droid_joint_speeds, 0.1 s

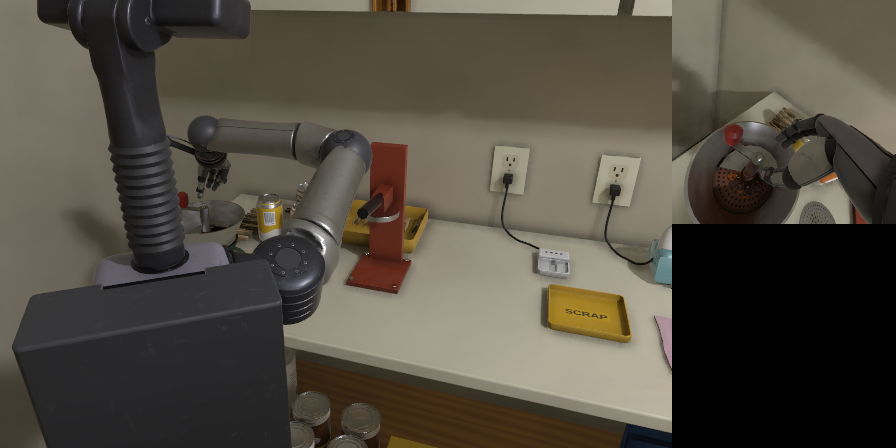R joints 115 39 75 97 -109 -72 101, 597 -84 207, 19 30 -94, 83 -55 -1, 38, tips 13 14 104, 20 64 106, 6 65 106, -9 34 55. Torso joints 745. Base. Camera -572 -48 671, 86 -25 -44, -28 -96 -2

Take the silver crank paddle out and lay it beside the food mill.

[-0.08, 0.00, -0.03, -0.01, -0.03, 0.12, 0.05, 0.54, 0.000, 0.000, 0.000, 0.000, 0.000, 0.000, 0.000, 0.000, 0.000, 0.000, 0.000, 0.000, 0.000, 0.000, 0.000, 0.00]
